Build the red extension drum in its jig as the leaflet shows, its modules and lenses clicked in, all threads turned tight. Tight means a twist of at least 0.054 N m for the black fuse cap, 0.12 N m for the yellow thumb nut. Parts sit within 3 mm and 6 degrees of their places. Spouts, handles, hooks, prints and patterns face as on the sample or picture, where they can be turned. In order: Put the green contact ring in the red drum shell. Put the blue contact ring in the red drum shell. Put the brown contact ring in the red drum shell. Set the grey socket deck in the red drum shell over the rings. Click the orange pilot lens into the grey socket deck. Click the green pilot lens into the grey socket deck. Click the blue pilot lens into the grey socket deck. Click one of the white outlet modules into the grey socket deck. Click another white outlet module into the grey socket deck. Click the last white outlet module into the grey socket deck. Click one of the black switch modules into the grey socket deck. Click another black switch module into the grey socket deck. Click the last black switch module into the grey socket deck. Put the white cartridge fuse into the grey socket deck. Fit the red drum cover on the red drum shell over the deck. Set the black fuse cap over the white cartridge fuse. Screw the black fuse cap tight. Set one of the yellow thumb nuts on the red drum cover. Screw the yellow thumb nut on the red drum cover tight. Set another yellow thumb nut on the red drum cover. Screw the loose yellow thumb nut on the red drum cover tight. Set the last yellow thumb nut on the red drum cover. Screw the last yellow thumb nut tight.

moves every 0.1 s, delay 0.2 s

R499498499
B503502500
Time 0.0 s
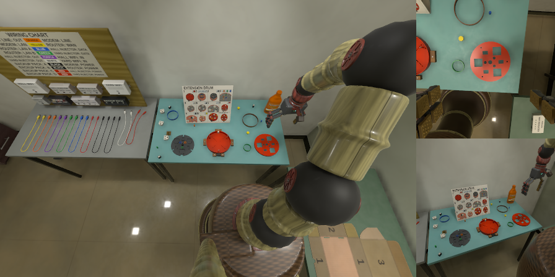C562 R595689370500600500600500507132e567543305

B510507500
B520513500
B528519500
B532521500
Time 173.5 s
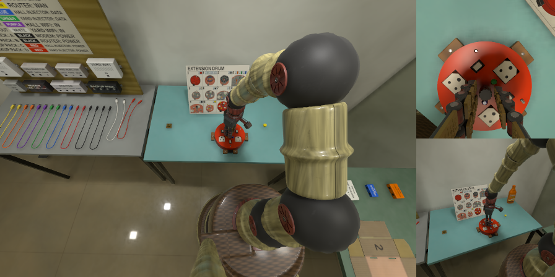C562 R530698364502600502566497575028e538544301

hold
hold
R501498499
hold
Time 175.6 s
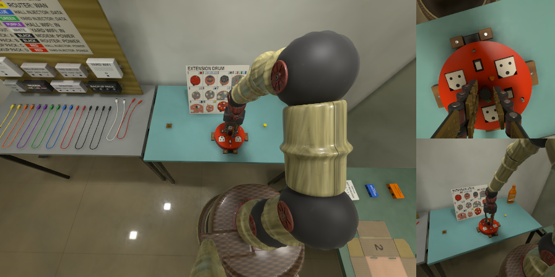C562 R530697364500600500405500530022e538544302

R501499499501560500500
R501499499501560500500
R500499499500560500490
R500499500500561500500
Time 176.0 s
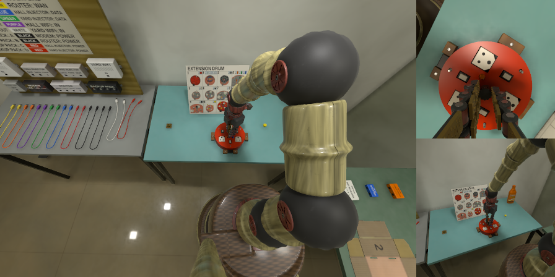C562 R530697364500600500456501590019e538544302

R500499500501561500500
R500499500501560500500
R500499500501560500500
R500499500501560500500
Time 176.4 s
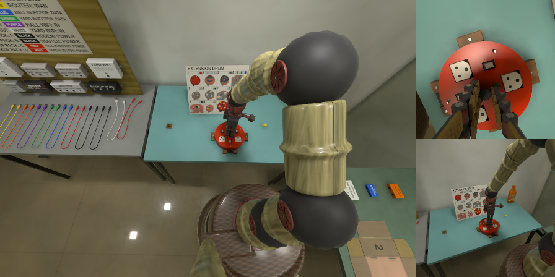C562 R530697364501600499538501592019e538545303

R500499500501561500500
R500499500501561500500
R500499500501560500500
R501499500501560500500
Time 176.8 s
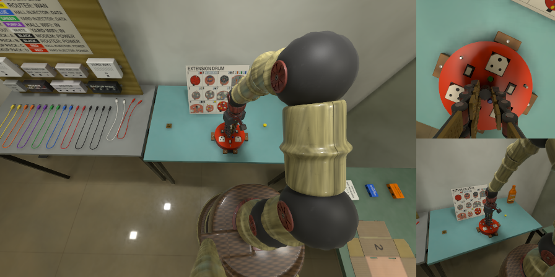C562 R530697364500600499594500533018e538545303

R501499500501560500500
R501499500500561500500
R501499500500561499500
R501499500500560499500
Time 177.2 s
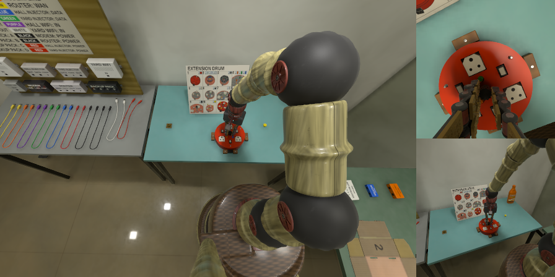C562 R530697364500600500587500451018e539545303

R501499500501560499500
R501499499501560500500
R501499499500560500500
R501499499500560500500
